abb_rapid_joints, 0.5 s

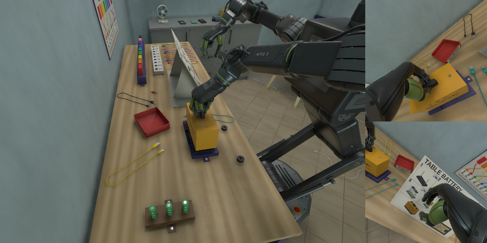R joints 136 87 -116 133 79 -77 48, 382 -321 225, -1 3 -100, 100 0 -1, 27, tips 15 26 124, 24 67 125, 6 67 125, -10 40 66, -21 39 59. L joints 112 15 -114 102 68 -67 95, 512 1 151, 0 -1 -100, -100 -1 0, 8, tips 15 -35 124, 23 -57 126, 6 -58 125, -10 -40 62, -20 -38 54. Torso joints 375. Base. Camera 671 503 566, -13 -73 -67, -98 18 0
T_ROB_R: MoveAbsJ [136.2,87.3,-116.3,133.4,79.4,-76.6,48.0], vmax, fine, tool0;
T_ROB_R: g_MoveTo 26.5;
T_ROB_R: Set_thumb [14.7,25.8,124.0];
T_ROB_R: Set_index [23.8,67.2,124.9];
T_ROB_R: Set_middle [5.7,67.4,124.7];
T_ROB_R: Set_ring [-9.8,40.4,66.2];
T_ROB_R: Set_little [-21.0,39.2,59.2];
T_ROB_L: MoveAbsJ [112.1,15.4,-113.7,101.8,68.4,-67.0,94.6], vmax, fine, tool0;
T_ROB_L: g_MoveTo 8.1;
T_ROB_L: Set_thumb [15.2,-34.6,124.1];
T_ROB_L: Set_index [23.4,-57.5,125.7];
T_ROB_L: Set_middle [6.3,-57.9,124.6];
T_ROB_L: Set_ring [-9.5,-39.9,61.6];
T_ROB_L: Set_little [-20.1,-38.4,54.5];
Set_torso [374.9];
Set_base [0.0,0.0,0.0];

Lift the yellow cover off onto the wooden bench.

T_ROB_R: MoveAbsJ [136.3,87.3,-116.2,133.4,79.5,-76.7,47.9], vmax, fine, tool0;
T_ROB_R: g_MoveTo 26.7;
T_ROB_R: Set_thumb [14.8,25.6,124.0];
T_ROB_R: Set_middle [5.7,67.5,124.8];
T_ROB_R: Set_ring [-9.9,40.4,65.9];
T_ROB_R: Set_little [-21.1,39.3,58.5];
T_ROB_L: MoveAbsJ [118.0,16.3,-110.4,100.4,76.3,-69.4,88.9], vmax, fine, tool0;
T_ROB_L: g_MoveTo 0.0;
T_ROB_L: Set_thumb [19.1,-64.3,111.1];
T_ROB_L: Set_index [20.5,-41.4,119.2];
T_ROB_L: Set_middle [5.5,-45.1,117.7];
T_ROB_L: Set_ring [-9.8,-40.1,61.8];
T_ROB_L: Set_little [-19.4,-38.3,54.2];
